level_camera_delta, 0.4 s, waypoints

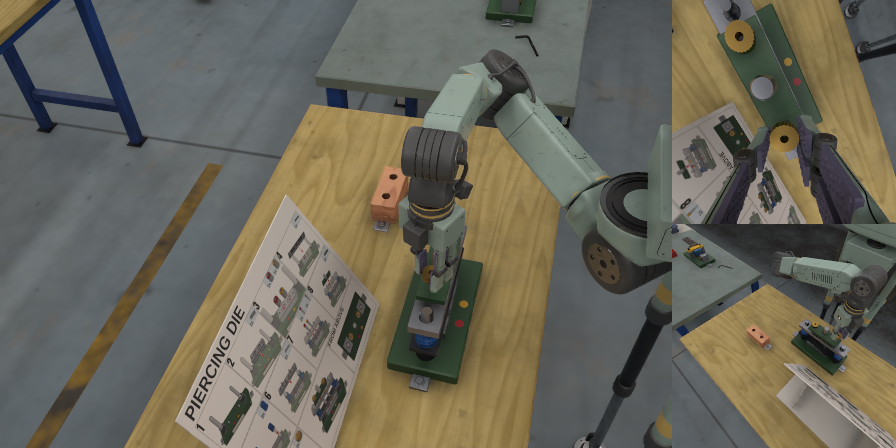R 80 843 675, 2 100 1, 72 0 -70, 28. Base. Camera 1048, -6 73 68, 100 8 0

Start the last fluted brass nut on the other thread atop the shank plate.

R502506498499499500472 B500500500
